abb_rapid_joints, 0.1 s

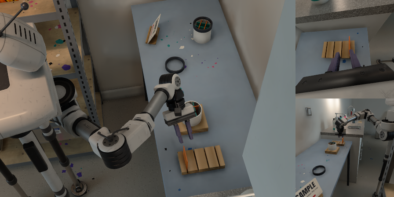R joints 73 111 -91 122 -102 108 133, 645 -225 940, 3 -66 -75, -100 -3 -1, 30. Torso joints 561. Base. Camera 335 -946 2300, 14 57 -81, 95 -32 -6
MoveAbsJ [73.3,110.8,-90.8,121.7,-102.4,107.7,133.3], vmax, fine, tool0;
g_MoveTo 29.6;
Set_torso [560.7];
Set_base [0.0,0.0,0.0];

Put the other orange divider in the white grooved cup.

MoveAbsJ [73.3,110.4,-92.1,118.6,-99.7,110.7,138.1], vmax, fine, tool0;
Set_base [0.2,-0.1,0.0];
